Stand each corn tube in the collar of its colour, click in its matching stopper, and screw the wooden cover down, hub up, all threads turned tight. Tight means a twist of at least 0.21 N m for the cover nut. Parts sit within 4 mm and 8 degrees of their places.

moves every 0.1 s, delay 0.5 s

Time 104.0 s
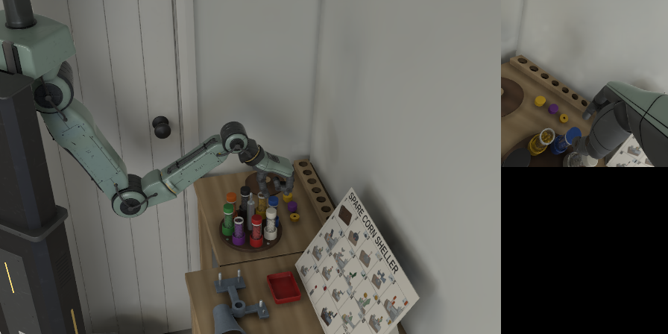C536 R529819655503600501598496519024t519526649i520586650m508553586r486549579e423801628

hold
hold
R499505500
R499495501
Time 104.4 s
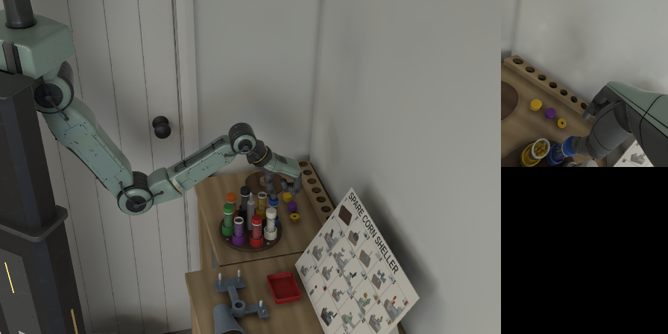C536 R531821655504600501598496519023t519527648i520586650m508552589r486548580e424801628

R502492510500498498500
R503494520500497499500
R505505531500496499500
R508516540500495499500
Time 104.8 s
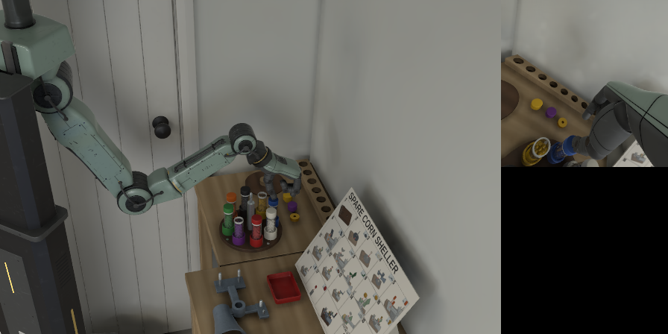C536 R530821655502600501598498519022t519528648i520586650m508552589r486548580e425800628

R509523543500495500500
R508524542500495500500
R506525537501495499500
R505526530501496499500
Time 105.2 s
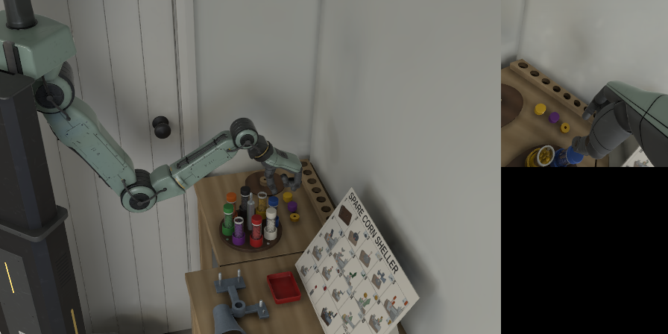C536 R532820664503600501597497523024t519526649i520586650m508552589r486548580e427799631

R503527518501497499500
R502525508
R501515502
hold
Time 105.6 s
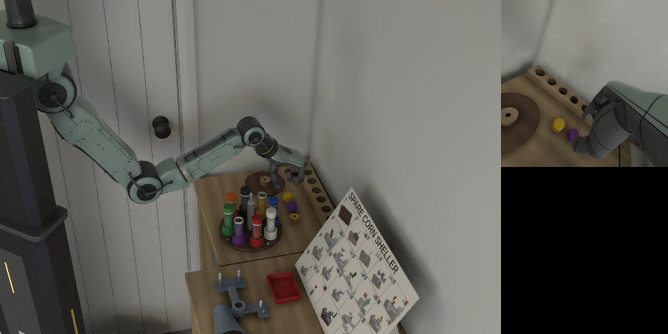C536 R536831682503600501595497530024t519526649i520586650m508552589r486548580e429797637

R499500500
hold
R500501500
R500507500
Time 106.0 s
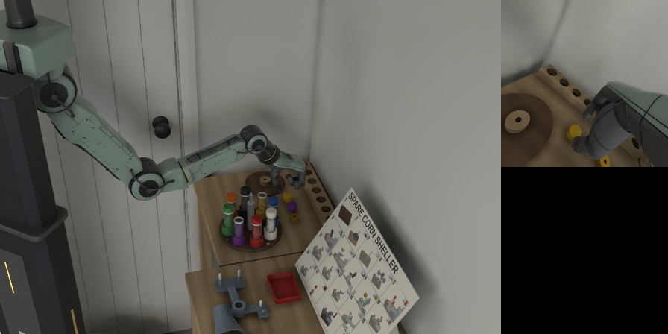C536 R537841687503600501594497533024t519526649i520586650m508552589r486548580e429796639

R500513500t500502500i500498500
R500515500t500506500i500495500
R500513500i500494500
R500508499t500505500i500494500
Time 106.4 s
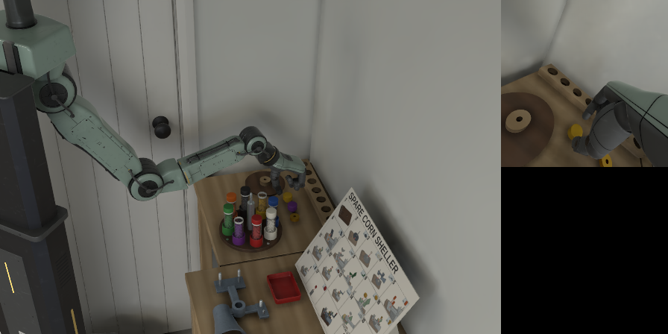C536 R537841687504600502594496533024t519526649i520586650m508552589r486548580e429796639

Rt500505500i501494500
Ri501494500
Rt500503499i500496499
Rt501509497i501491497m500500497r500501497
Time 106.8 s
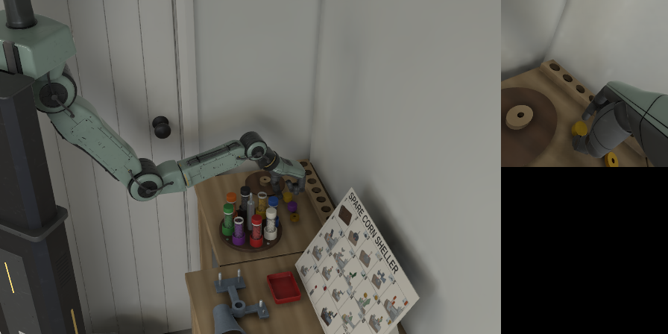C536 R537847687503600502594496533017t519531649i520582650m508552589r486548580e429797638

R500498500t501515496i502486496m500500496r500500496
R498485499i502486496
R496471496t501516496i502485496m500500496r500500497
R489464488m500500496r500500497
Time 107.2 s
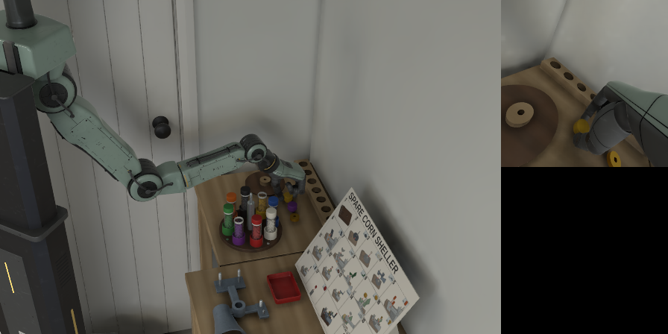C536 R537847687503600502594496533014t519533649i521579651m508552590r486548580e429797638

R481463481500498501500t502515496m500500496r500500497
R475467475500497501500m500500496r500501497
R472471470499497501500m500500496r500501497
R470473469499497501500
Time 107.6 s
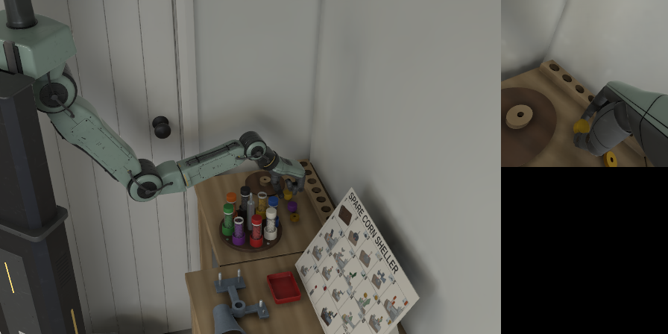C536 R536841686504600502594496533012t519534648i520577650m508553585r486548575e428797638

R471476470500497501500m500500497r500501497
R477491477500498501500
R485504485m500501498r500501498
R493507493499499501500
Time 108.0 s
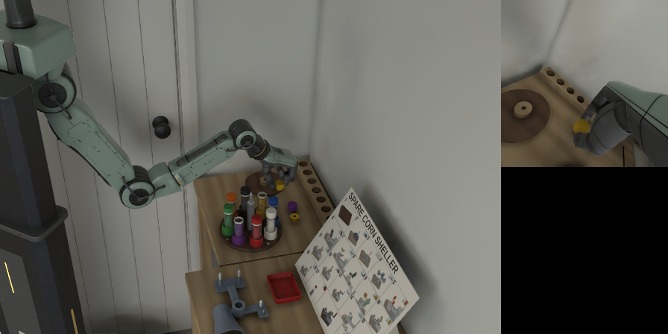C536 R526826675504600502593496536012t519534648i520578650m508553580r486549571e421801633

hold
hold
hold
R500502499t502511497i502489497r500501500
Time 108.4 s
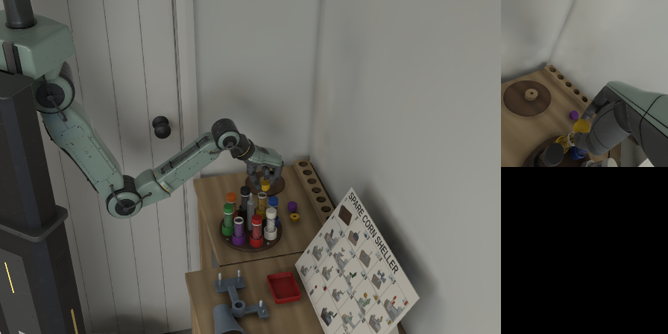C536 R515821665504600502592496539013t519534648i520578650m508553576r486551568e414805628

R500505499t501504499i501496499
R500508500t500499500i500501500r500499500
R500509500r500499500
R499507500t500499500
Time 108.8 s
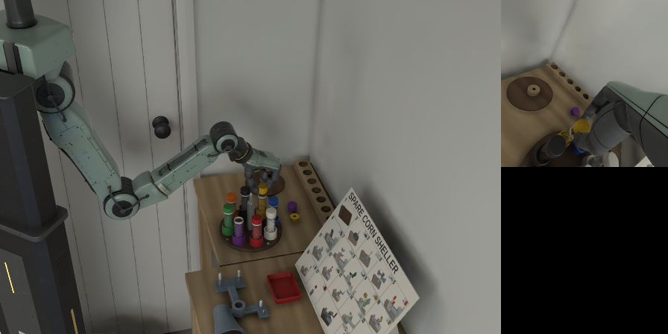C536 R515822665503600501592496539013t519534648i520578650m508554576r486551568e414805627

Ri500501500
Rt500497500i500503500
R500498500t500494500i499507500m500499504r500499503
R500487500t500495500i499505500m500499508r500499506
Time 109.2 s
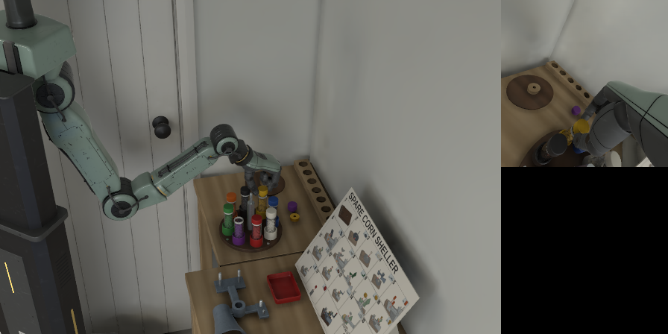C536 R515825664503600501592496539016t519532649i521579650m508554576r486550568e413805627

R502477501m500498509r500498508
R513483505m500500504r500499507
R523495509m500500503r500499505
R518503508m500500503r500500503
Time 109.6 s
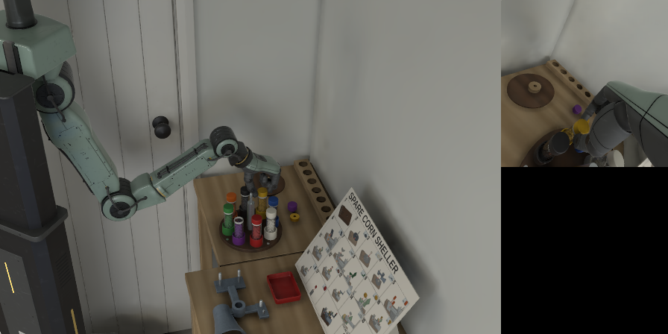C536 R515825664503600501592496539020t519529649i520583650m508553577r486550569e412805627

R508507504m500500503r500500502
R500512500m500500503
R497515499m500501502
R498516499m500501502
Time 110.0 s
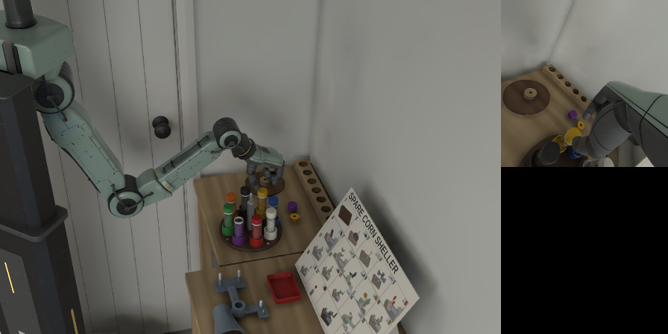C536 R522819667503600501592497539024t519526648i520586650m508552585r486548578e419803629

Rt500498501
hold
Rt500497502
Rt500497502
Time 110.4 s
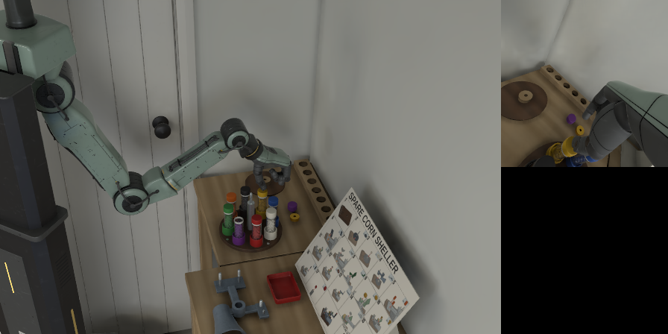C536 R522821667504600502592496539022t520528648i520586650m508552589r486548580e420802629

R499509500
R499499500t500496501
R504492502t500495501
R512487505
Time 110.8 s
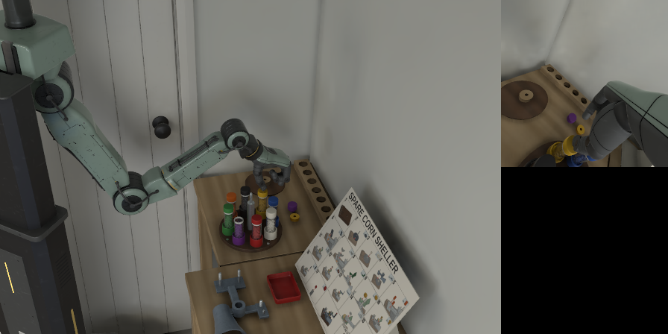C536 R522821667503600501592497539022t520528648i520586650m508553589r486548580e421802630

R520494508t500500499
R529510512t500502499
R531522513
R525527511
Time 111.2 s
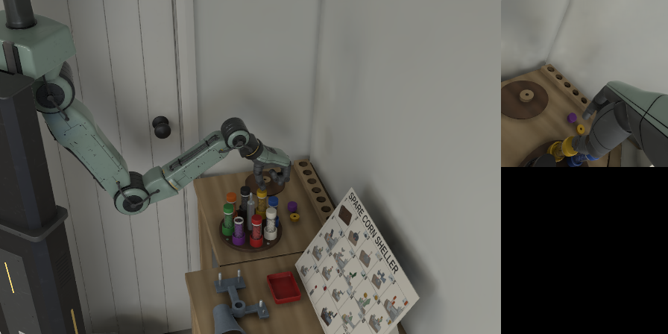C536 R523820668502600501592497539025t519525649i520586650m508553589r486548580e422802630

R516528507
R509529504
R505529503
R502528502
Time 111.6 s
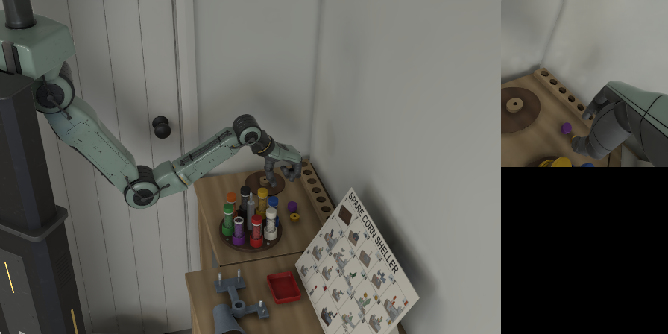C536 R534823672503600501592497539024t520526649i520586650m508553590r486548580e430797633

R500520500
R499509500
hold
hold
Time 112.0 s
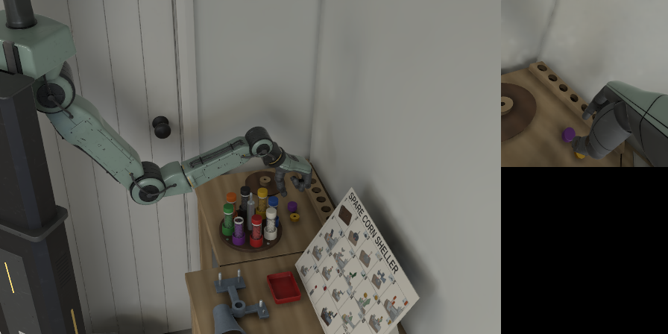C536 R540835675503600501592497539024t520526649i520586650m508553590r486548580e432796634

hold
R501506500
R501513500t500501500i500497500
R500515500t500504500i501494500
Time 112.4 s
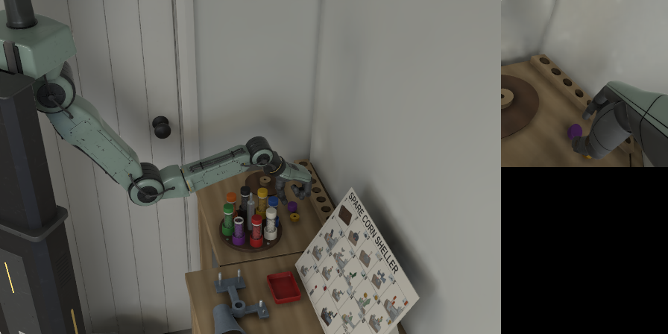C536 R540841675503600501592496539024t520526649i520586650m508553590r486548580e430797633

R499513500i501494500
R500507500t500504500i501493500
Rt500504500i501494500
Ri500494500
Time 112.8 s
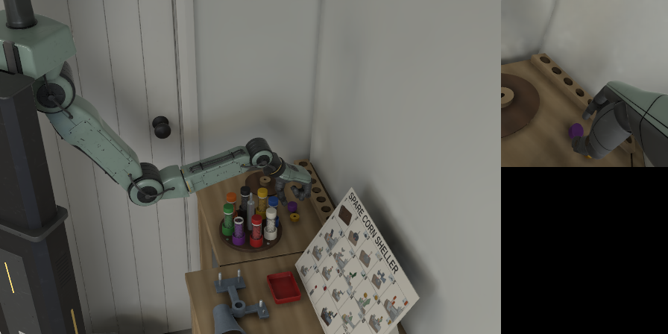C536 R540844675503600501592496539024t520527649i520585650m508553590r486548580e430797633

Rt500502500i500496499
Rt501508498i501491497m500500497r500500498
R500498500t501514496i502486495m500499496r500500496
R500484500t501516496i502486496
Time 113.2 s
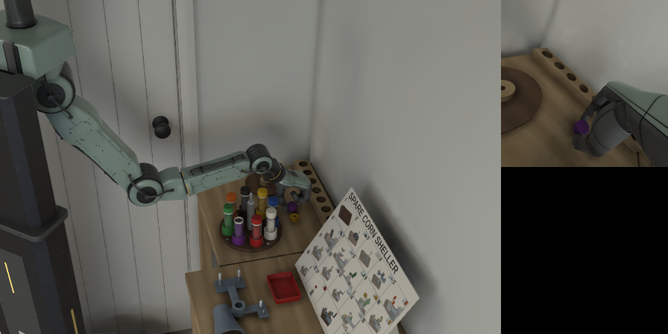C536 R540847675503600501592496539016t520531649i521578651m508553590r486548580e430797633

R499468499t501516496i502485496m500500496r500500496
R498456497m500500496r500500497
R495450494m500500496r500500497
R489451486m500500496r500501497
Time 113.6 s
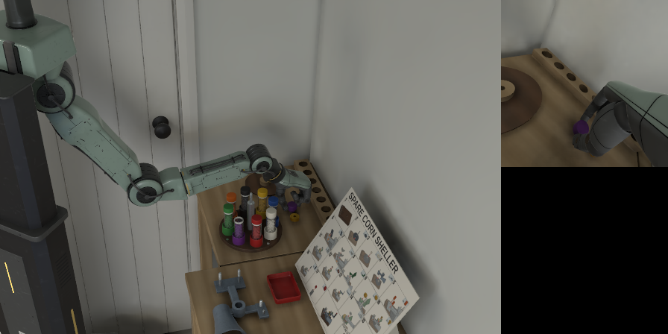C536 R540847675503600501592496539014t520531649i521575650m508553587r486548578e430797633

R483457477
R476468468500499501500m500500496r500501497
R471480462500497501500
R468492459m500501497r500501497
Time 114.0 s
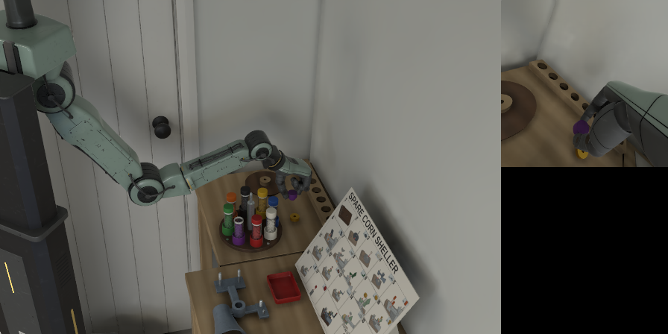C536 R539829674504600501592496539013t519532648i521575650m508552582r486548573e431796633

R466500458500498502500
R463504460500498502500
R460505463499498501500m500501499r500502499
R456506469499498501500
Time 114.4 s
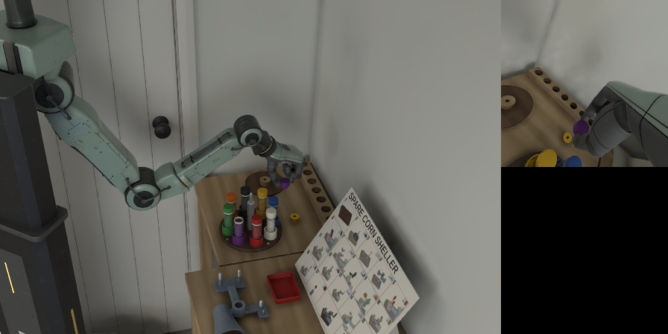C536 R529814660505600502591495541013t519532648i521575650m508552578r486550570e427799628

R456508474500498501500
R466515482
R480520491
R491514497
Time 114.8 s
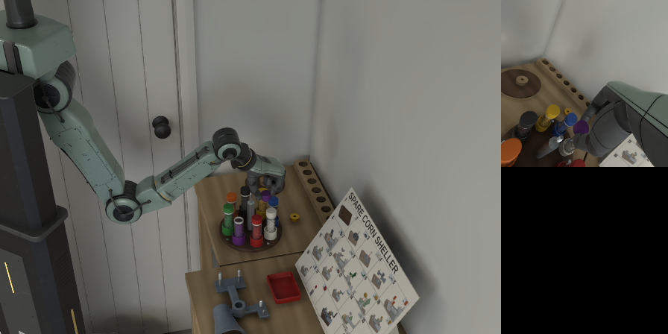C536 R513815643504600502590495543014t519532648i521575650m508554576r486551568e413805620

R498505499
R500501499499499501500
hold
hold
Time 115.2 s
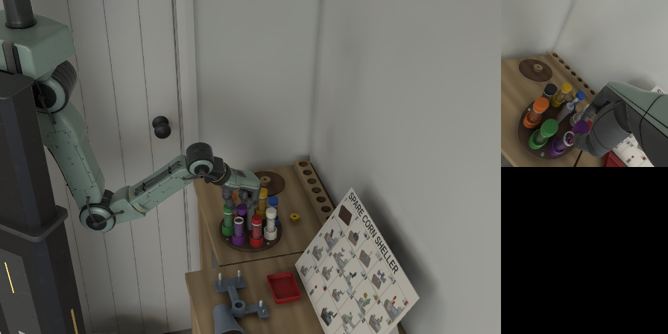C536 R498821635504600502589496545014t519532648i521575650m508554576r486552567e398809618

R500502501t502512497i502489497
R500505501t500504499i500496499
R500509501t500499500i500501500
R500510501
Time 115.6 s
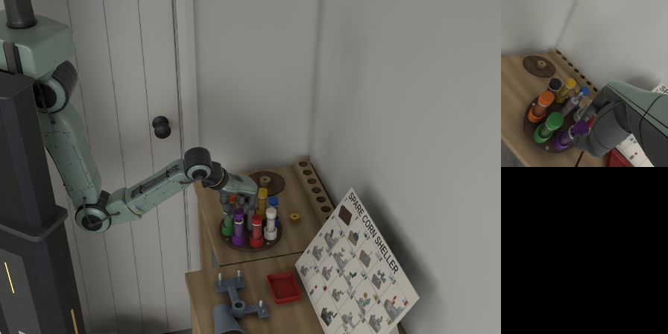C536 R498821634503600501589497546014t519532648i521575650m508554576r486552567e398809618

R500506500t500499500i500501500
R500502500
Rt500497500i500503500
R500498500t500493500i499509499m500498503r500498504
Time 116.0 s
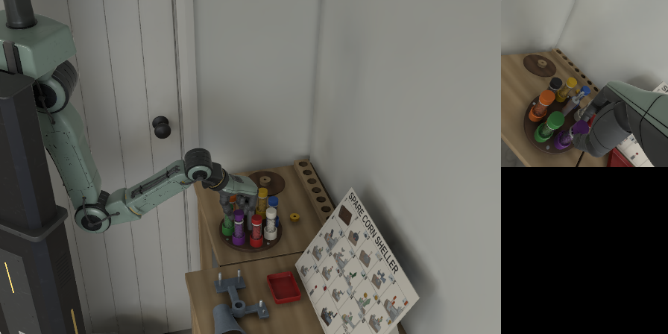C536 R498824635503600501589497546017t519530649i521577650m508554576r486552567e397809618

R500487500t500494500m500498506r500497507
R502477501t500498500i499505500m500501508r500497508
R511483506t500501500m500500507r500499507
R520495510t500503500m499500507r500499505
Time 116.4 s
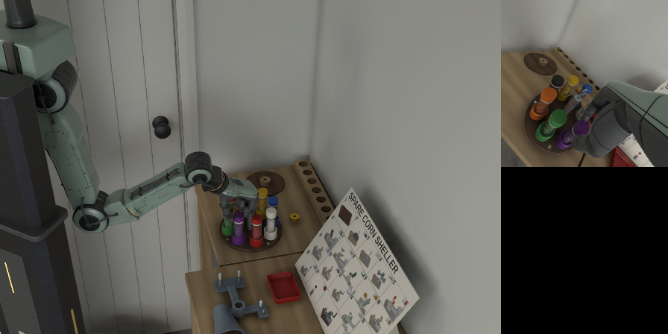C536 R498825635503600501589497546018t519529648i521578650m508554576r486552567e396810618

R516503508m499500503r500500504
R507507503m500500503
R500512500m500500502
R498516500
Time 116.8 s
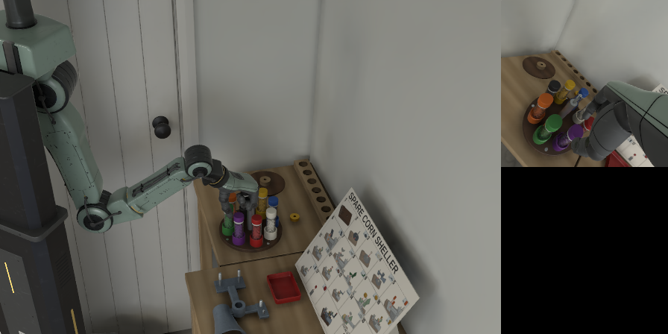C536 R500819636503600501589497546027t519524648i519586650m508553584r486549576e401809618

R498516500
R500515500501500500500t500498501m500500501
hold
Rt501497502
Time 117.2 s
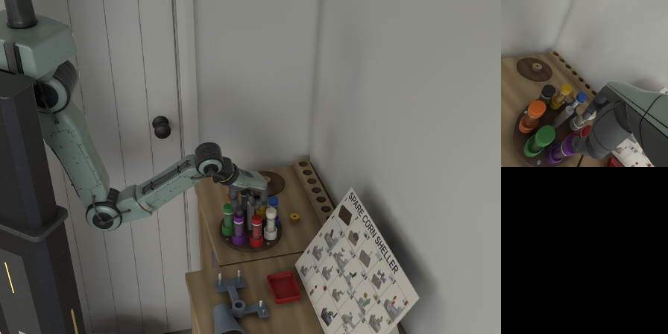C536 R504821638503600501589497546024t519527648i520586650m508552588r486549580e404808619

R499513501t500497502
R499504501
R500494502t501493502i500501500
R503487511t501492501i500502500
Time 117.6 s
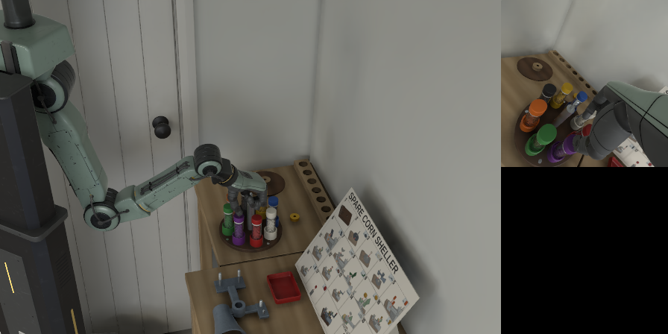C536 R504821638502600502589497546022t519528648i520586650m508552589r486549580e404808619

R504485522t500497500
R506492535t500501499
R509500545
R511504550
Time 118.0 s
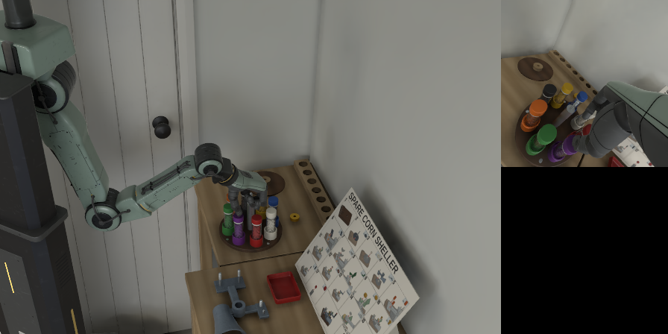C536 R504820638502600501589498546025t519525650i520587650m508552589r486549580e405808619

R511504550
R509504549
R509503549
R510503550
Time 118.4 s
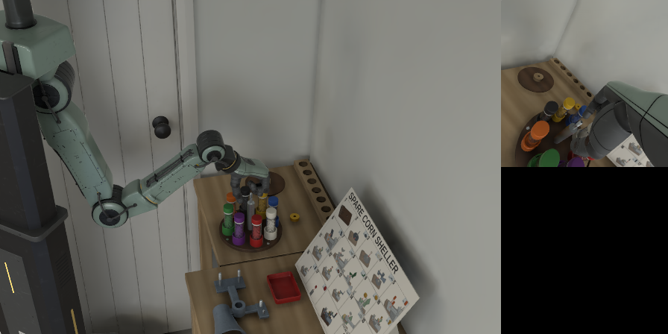C536 R507817653503600502589497546028t520524649i520588650m508552590r486549580e409807623

R511505550
R511506549
R510508547
R508516541
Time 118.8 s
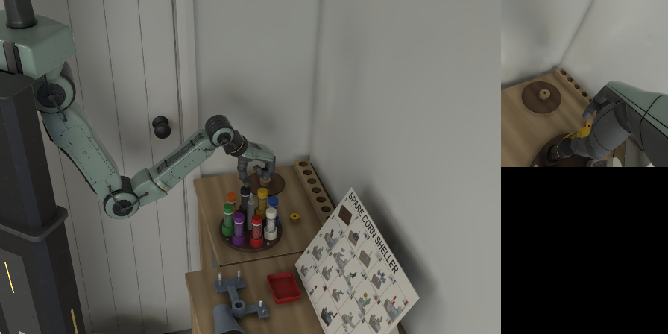C536 R511819675503600501589497546028t520524649i520588650m508552590r486549580e415804631

R507524534
R505529523
R504531514
R502530507
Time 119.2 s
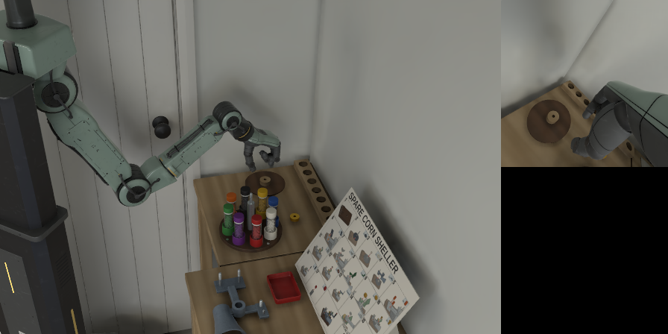C536 R516821697503600501589497546028t520524649i520588650m508552590r486549580e421800640

R501526503
R500516500
hold
hold
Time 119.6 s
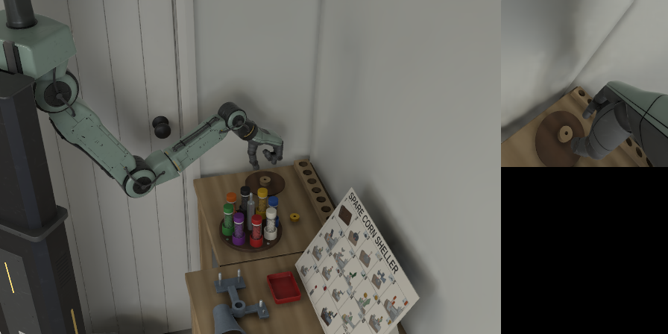C536 R518834709503600501589497546028t520524649i520588650m508552590r486549580e422798645

R500500500
R500502500
R500507500
R500512500
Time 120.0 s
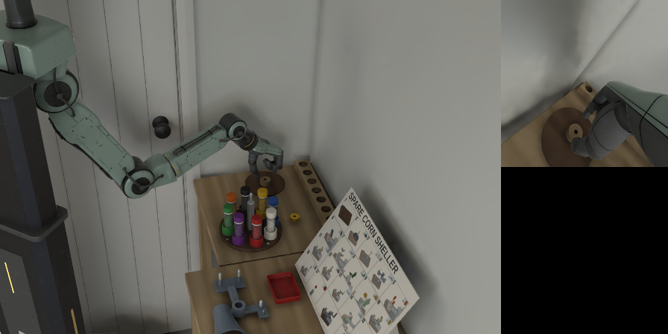C536 R518841709503600502589496546028t520524649i520588650m508552590r486549580e421799644

R500515500
R500513500
R500508500
hold
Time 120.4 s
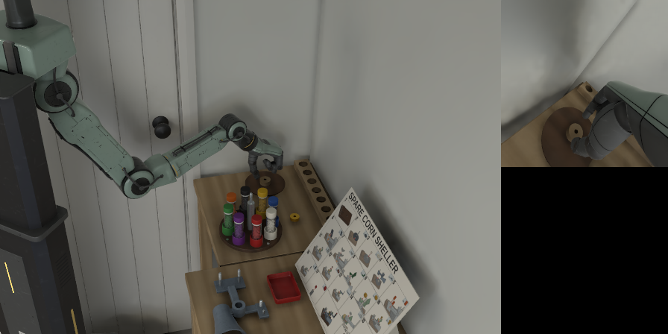C536 R518842709503600502589496546028t520524649i520588650m508552590r486549580e421799644

hold
Rt500502500i500497500
Rt499505500i500494500
Ri500494500
